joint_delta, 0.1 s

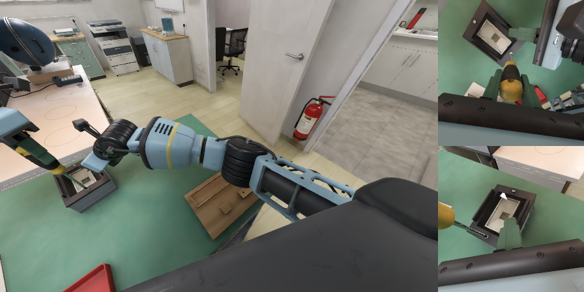R joints 92 -14 -72 59 -121 47 2, 559 275 118, 32 71 -63, 91 -41 -1, 0. L joints 139 52 -107 97 -73 94 12, 499 305 235, -1 0 -100, -53 -85 0, 33. Torso joints 445. Base. Head -18 47. Camera 167 -25 498, 65 -21 -73, -31 -95 0

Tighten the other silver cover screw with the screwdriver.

R500500500499501499499501 L481504521500488508217467 B500500500 E501500
